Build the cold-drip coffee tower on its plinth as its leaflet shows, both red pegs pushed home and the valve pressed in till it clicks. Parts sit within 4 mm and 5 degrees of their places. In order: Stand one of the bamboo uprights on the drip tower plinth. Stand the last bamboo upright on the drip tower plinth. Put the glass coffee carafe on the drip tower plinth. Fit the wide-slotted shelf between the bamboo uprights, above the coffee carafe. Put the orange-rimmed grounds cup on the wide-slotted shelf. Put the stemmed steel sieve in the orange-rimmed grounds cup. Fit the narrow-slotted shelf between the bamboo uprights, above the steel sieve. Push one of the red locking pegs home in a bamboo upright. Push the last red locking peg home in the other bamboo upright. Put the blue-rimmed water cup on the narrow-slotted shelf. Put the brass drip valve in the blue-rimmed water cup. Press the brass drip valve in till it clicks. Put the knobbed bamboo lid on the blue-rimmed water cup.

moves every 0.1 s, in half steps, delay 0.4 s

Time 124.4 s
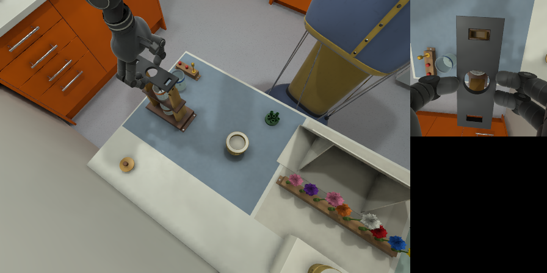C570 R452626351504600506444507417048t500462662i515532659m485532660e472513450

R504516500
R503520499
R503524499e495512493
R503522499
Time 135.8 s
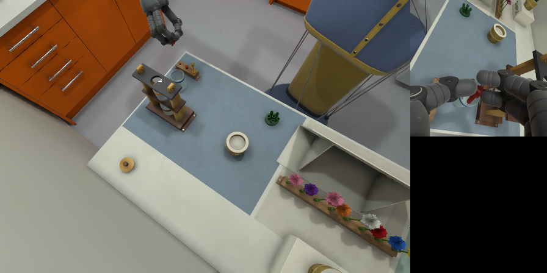C570 R468636392541569440461455420001t500486659i515506659m485514660e489569539

R536468399514498528500e450426389
R537474397515496527500
R537484402516494525500t500503498i500499500
R535492409520494522500
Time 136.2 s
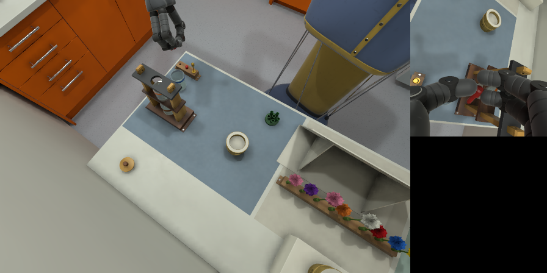C570 R472626372523582448470455416002t500486659i515507659m485514660e479556523

R532498419520494521500t500502499m500498500
R527504428523496520500
R523508439528498520500i500501500
R519514449529498521500m500497499
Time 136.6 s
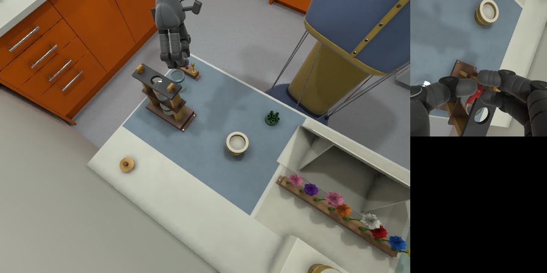C570 R478623352509591459481462410001t500487658i515507659m485514660e469541494

R515518458532498520500t500503498i500500499e511442350
R506524469533500519500i500499500e525432353
R498528478533500519500t500504498m500496498e538426363
R491530492530502517500i500499500e543432382
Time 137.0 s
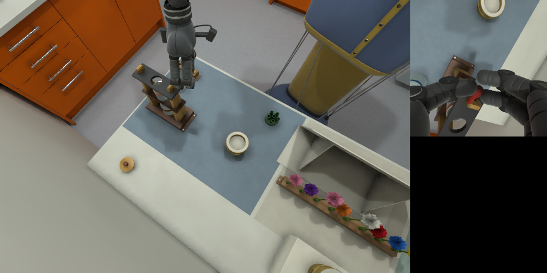C570 R482626339497597478487478403001t500487659i515507659m485514661e466528463

R487528502526502515500e542446402
R484522507518502513500t500505497i500498499m500495498e530466430
R489516508511500509500e518482455
R494508506507500504500t500504498i500499500
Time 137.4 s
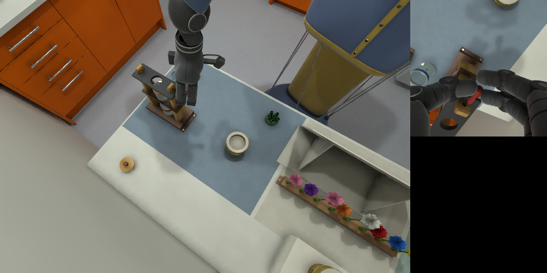C570 R481632334486599501489499401001t500487659i515506659m485514661e473513434

Rt500503498m500496498
Rt500502499i500502501m500497499
hold
hold
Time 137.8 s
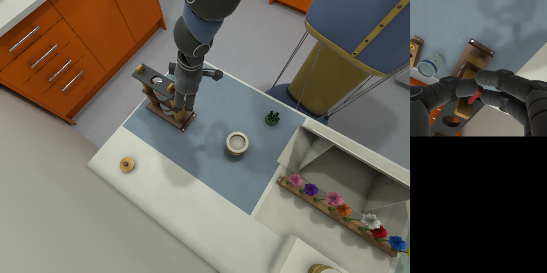C570 R478636336480597511488508401000t500487659i515505658m485514661e478507424

R502496501498502499500
R499494502497504496500
R498494503497506496500
R496494503497506496500
R496496503
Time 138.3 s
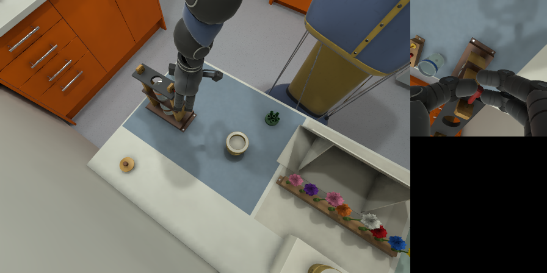C570 R478636336480597511488509401001t500487659i515506659m485514661e478507424

R495496504
R494498506
R493496505
R493498505
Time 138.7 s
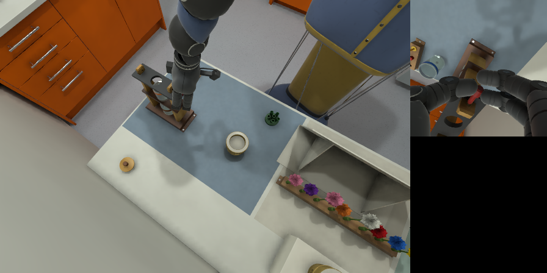C570 R477635337483598510485507401001t500487659i515507659m485514661e476508427

R495498504
R498498503
R502496501
hold
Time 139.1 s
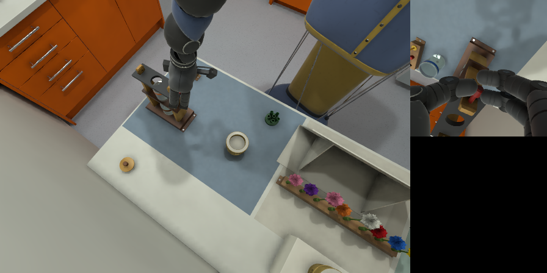C570 R475635338483598510485507401001t500487659i515507659m485514661e476509428

hold
R501496503
R497496505
R493496508
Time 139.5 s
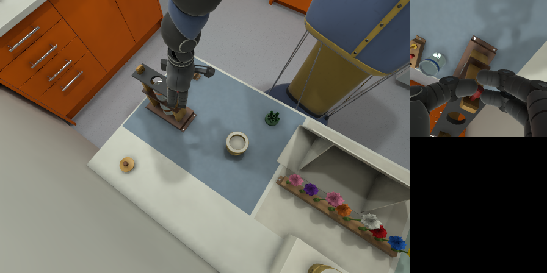C570 R474636338483598510485507401001t500487659i515507659m485514661e476509429

R492498507500502500500
R492498507
R494496506
R498496503
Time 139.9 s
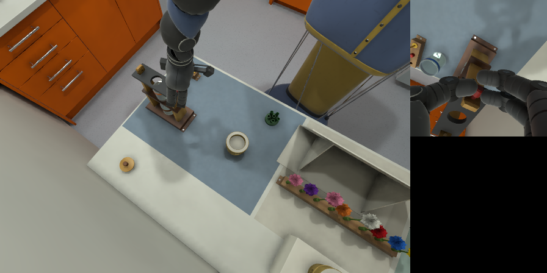C570 R473635339483598510485507401001t500487659i515507659m485514661e476509430

hold
hold
Rt500502499m500498499
Rt500501500m500499500
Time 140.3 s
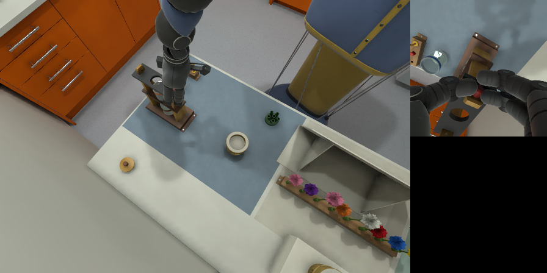C570 R471635340484598510484507402001t500487659i515507659m485514661e475509432

Rt500499500i500501500m500501500
Rt500498500i500503500m500502500
Rt500496500i500504500m500504500
Rt500495500i500505500m500505500
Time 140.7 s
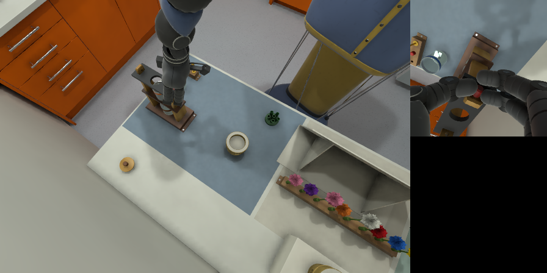C570 R471635340483598510484507402001t500487659i515507659m485514661e475509431

Ri500508501
Ri500507501m500501499
Rt500499499m500499499
hold
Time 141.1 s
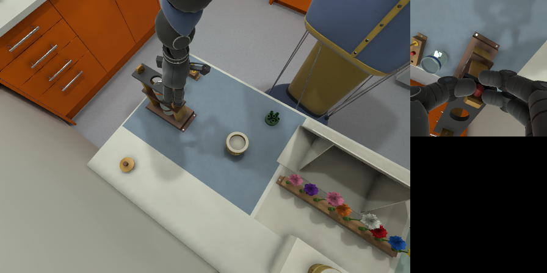C570 R471635340483598510484507402008t500483659i515510659m485517661e475509431

Ri500501500
hold
hold
R505486498e504494500
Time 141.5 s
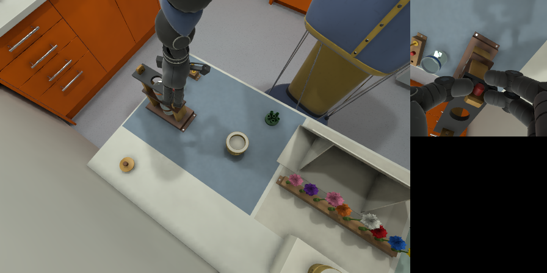C570 R471635340483598510484507402014t500481658i515517660m485518660e475509431

R508474498t500498500i500502500m500502500e508486502
R515454494497500501500e508482511
R518442496492504498500i500502500e505482528
R513446510482510495500
R505458528474516492500
R498476549470520492500e479530640
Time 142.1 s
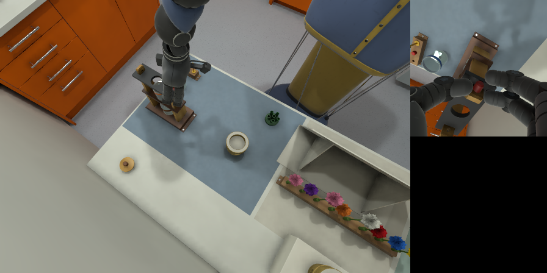C570 R472631340483598509484506402017t500480658i515518660m485519660e477506432

R493494562470522492500e484538651
R489508572473520492500e486554655
R485518579476520489500e489568654
R484526585479520488500
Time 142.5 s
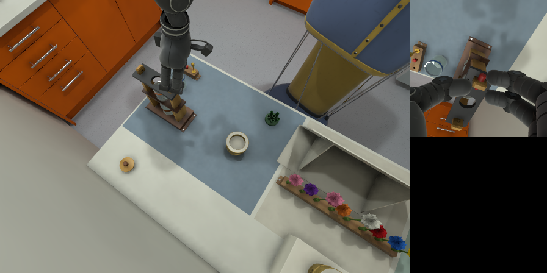C570 R474622345487599494474491404018t500479658i515519660m485520660e475507453

R484532590482518487500
R482538589482514487500
R482542589484508484500e521600643
R484544585485504482500e529600636
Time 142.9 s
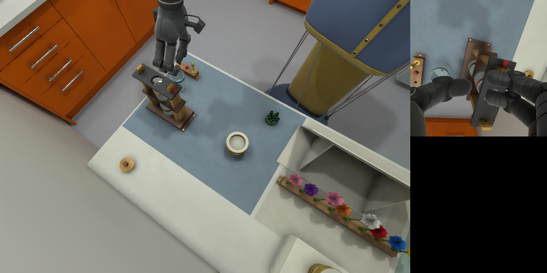C570 R471626361492597478458477412018t500479658i515519660m485520660e474519485

R485544579482500479500e537604626
R486546577481496476500
R488546571480492475500
R490548563478488474500e543604586
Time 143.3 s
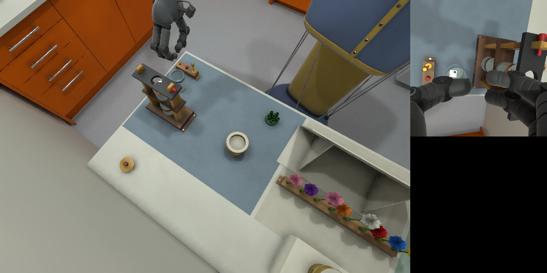C570 R467635379500594467450471419018t500479658i515519660m485520660e478539514

R492546555476486473500e539590565
R493544549478486474500
R494542543476486473500
R497544537476484473500
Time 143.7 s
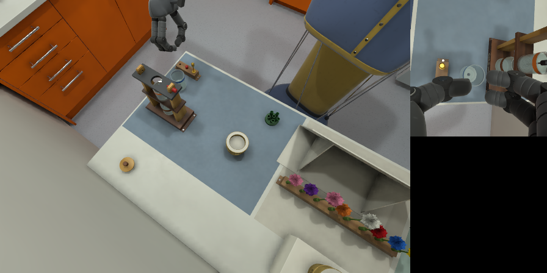C570 R465645394519586453448468421018t500479658i515519660m485520660e487561536

R497546533476484473500
R500546528476484473500
R503546523476484473500
R506550517476484473500
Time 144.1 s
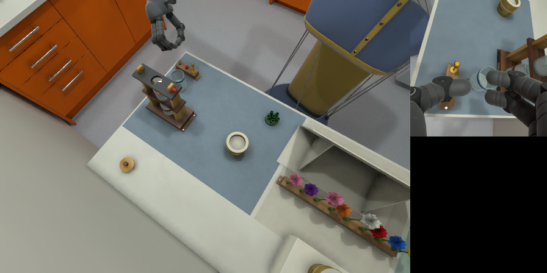C570 R465655403540572443450465421018t500479658i515519660m485520660e492571543

R508552511475484475500
R509552505477486476500e459500442
R510544499481488480500e461504443
R511532497487492486500e471512458
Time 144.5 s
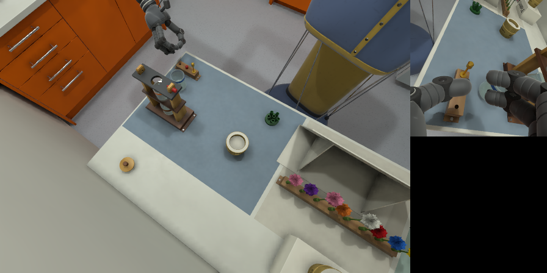C570 R465665408559551438452460422018t500479658i515519660m485520660e489572539

R511522497492496491500e483516472
R507510499e493512487
Re498508495
hold
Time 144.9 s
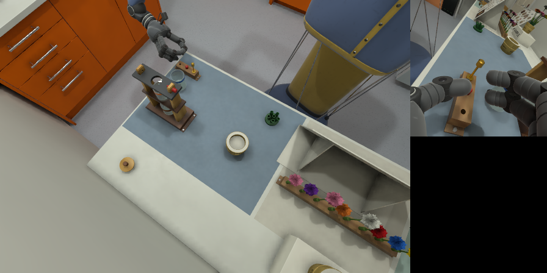C570 R467674408571533438453457423018t500479658i515519660m485520660e481573529

hold
hold
R507508495
R516518488e493520492
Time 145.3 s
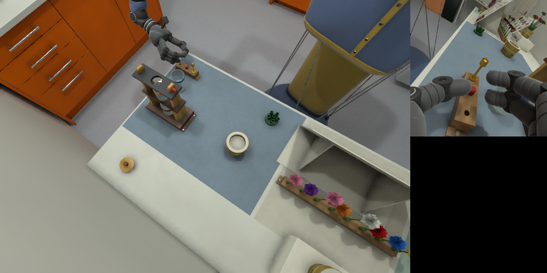C570 R468676408572531437452456424018t500479658i515519660m485520660e481575528

R522528485e494530490
R523532483e495528488
R520528486e492522489
R513518489
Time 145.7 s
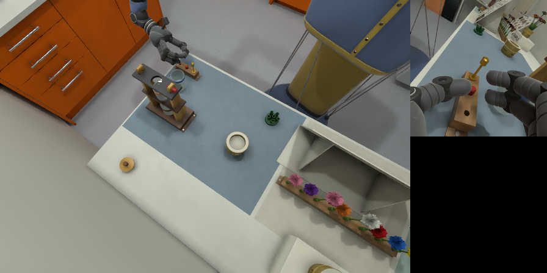C570 R469678407572531438452456424018t500479658i515519660m485520660e480576527

R509506496
R505500498
hold
Rt500504501i500496500m500495500
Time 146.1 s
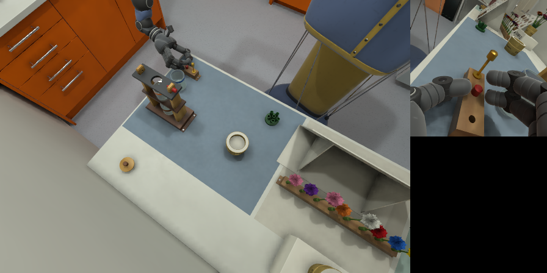C570 R472684404572531438452456424018t500479658i515519660m485520660e479581526

Rt500505501i500495500
Ri500495500m500495500
Rt500504500i500495500m500494499
Rt500503500i500495500m500494499
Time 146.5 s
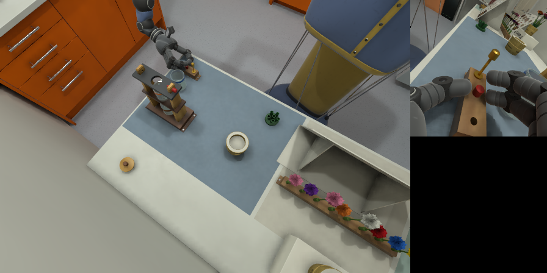C570 R473684404572531438452456424017t500480658i515519660m485519660e479581526

Rt500503500i500495500m500494499
Rt500504500i500495500m500494499
Rt500504500i500495500m500494499
R504498500t500500499i500500499m500497498
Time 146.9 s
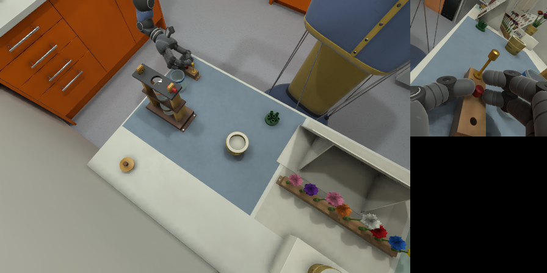C570 R473684404572531437452456424007t500485659i515513660m485515661e480581526

Rt500501497i500500498m500496497
R503498499t500502497i500500498m500495497
R502496501i500499499
R502492501t500504498i500498500m500495498
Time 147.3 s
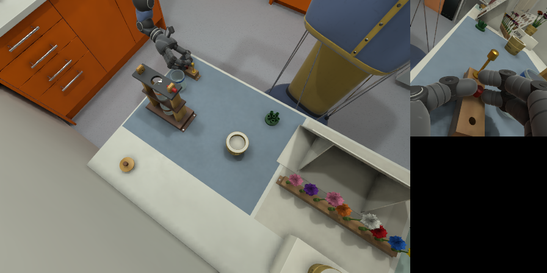C570 R473684404572531437452456424002t500487659i515508660m485514661e480581526

R502484501t500503499i500499500m500496499
R502476501t500502499m500498499
R502470501i500501501
R503468499t500501499m500498499
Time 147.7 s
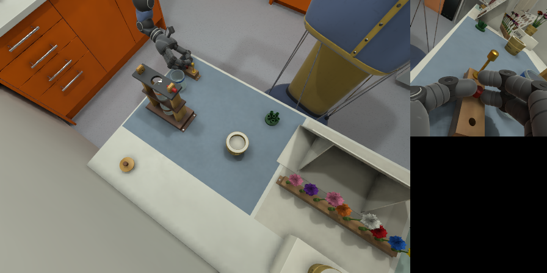C570 R473683404572531437452456424002t500486658i515507658m485513660e480581526

R504466500500498500500
R503468499
R503478499
R503490499
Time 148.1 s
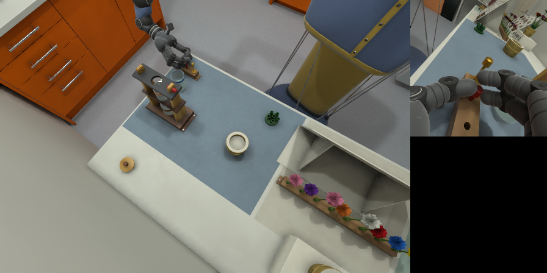C570 R473678404572531437452456424002t500486658i515507659m485514660e481579528

hold
hold
R502488501499500506500
R502478501497500514500
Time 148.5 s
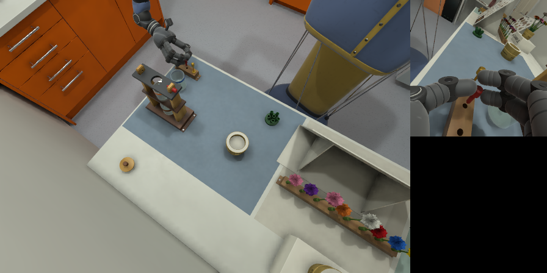C570 R473674404572531438453456423002t500486658i515508659m485513660e482578530

R498466499494498522500
R493460496493496528500
R488456493490494534500
R484458491489492535500
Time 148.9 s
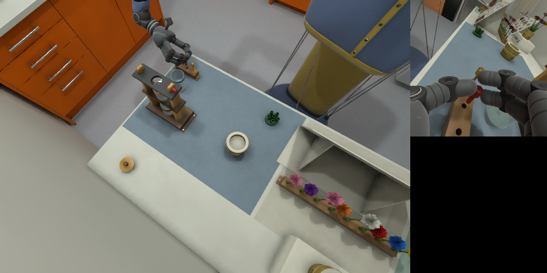C570 R472673404571533438455453424002t500486658i515508659m485513660e483578531

R480462491491490536500
R480466491491490536500
R479468488491488536500t500502499
R476468489491488536500
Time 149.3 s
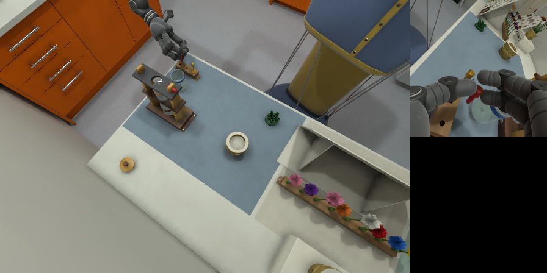C570 R469665403564545438470440426002t500486658i515508659m485513660e486575536

R477470487492486535500
R477472487492484535500e492482489
R476474486490482534500m500498500e489480487
R473474487490482534500
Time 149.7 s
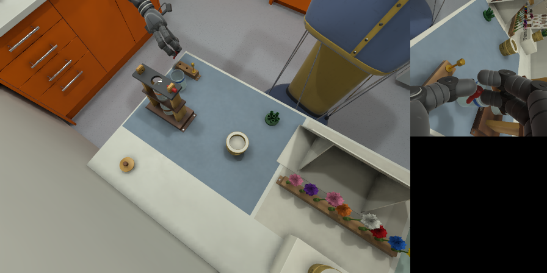C570 R464659401556557439494430429002t500486658i515508659m485514660e487573537

R475478488491482532500
R476478486491480532500
R476478486492478530500m500497499
R476478486492478530500
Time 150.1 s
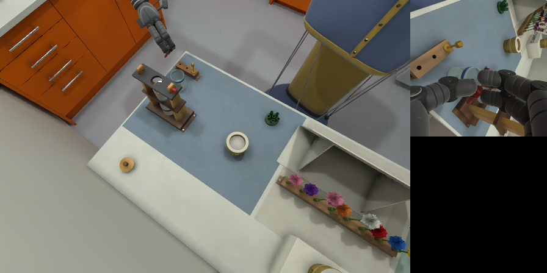C570 R458654398548565442520427434002t500486658i515508659m485514661e485569535

R476480486492478530500t500503498i500499499
R477480485492476530500m500497498
R475480484493474528500t500504497m500496498
R476482486494474527500
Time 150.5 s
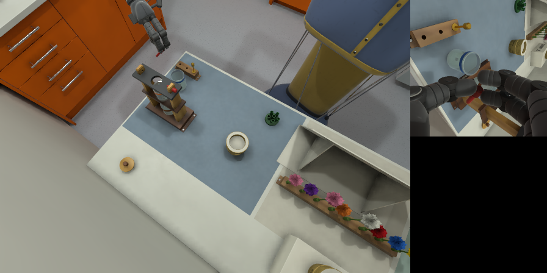C570 R452651396542572445545431444002t500486659i515508659m485513661e483566531

R476482486492474526500i500499500e486478472
R478482486492472526500t500504498e486474472
R478482486492472526500
R478484486492472526500
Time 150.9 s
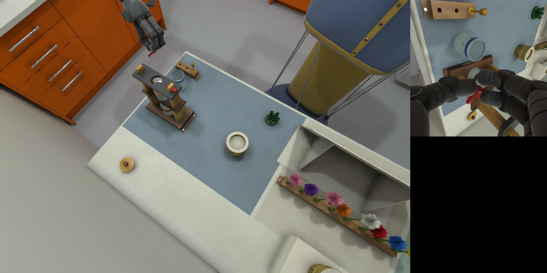C570 R445648393537577448568439458001t500486658i515507658m485513660e480563526

R480484486493470524500
R481484485495470525500
R479484484495470525500
R481486485494470522500
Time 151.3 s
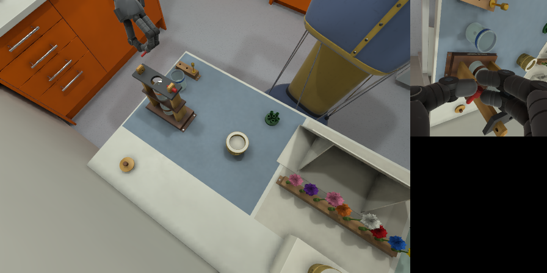C570 R440645390533581451584451477001t500487658i515506658m485513660e478558521

R481486485495468520500
R481486485495468520500e487474465
R484486484495468520500e488472464
R486486485497468521500e487484465
